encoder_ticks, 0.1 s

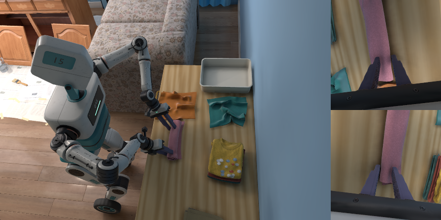R joints 104 29 -127 117 -132 47 16, 496 -71 26, 50 22 -84, 86 0 51, 31. L joints 103 37 -126 119 -133 47 10, 493 103 26, 49 -23 -84, -87 0 -50, 31. Torso joints 307. Base. Camera 756 -845 1493, -17 58 -79, 98 14 -11
3228,2377,600,3375,542,2586,2230,31,3215,2466,609,3403,538,2580,2160,31,307,0,0,2048

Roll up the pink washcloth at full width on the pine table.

3230,2374,598,3366,559,2580,2218,20,3211,2465,609,3400,537,2579,2160,21,306,0,0,2048
